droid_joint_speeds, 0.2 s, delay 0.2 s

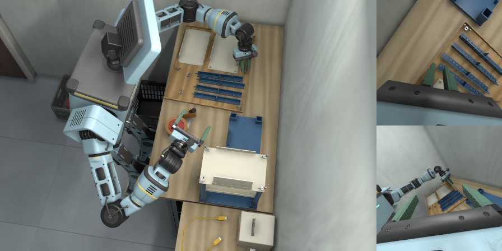R joints 51 54 -26 130 -69 39 -12, 403 -106 345, 24 97 -7, 92 -25 -31, 110. L joints 79 57 -62 83 -91 78 -40, 549 365 108, 17 -31 -94, -88 -48 -1, 20. Torso joints 485. Base. Camera 587 -849 1778, -13 44 -89, 97 24 -2

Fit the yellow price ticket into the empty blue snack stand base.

[-0.01, 0.01, 0.01, 0.01, 0.00, 0.00, 0.00, 0.00, 0.11, -0.15, -0.01, -0.77, 0.06, 0.33, -1.29, 0.82, 0.000, 0.000, 0.000, 0.00]
